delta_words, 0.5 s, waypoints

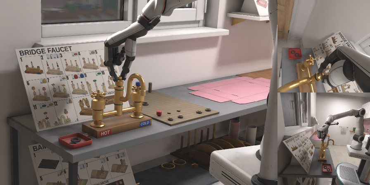R -52 364 1573, -1 100 -1, -100 -1 7, 0, tips 7 55 177, 33 78 178, 9 64 101, -14 59 90, -31 58 81. Base. Camera 559, 1 26 97, 100 -4 0

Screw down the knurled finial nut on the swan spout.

R down 1 away 1 tipaway 0t514501498i492497497m500500500r500500500l501500500 B501500500
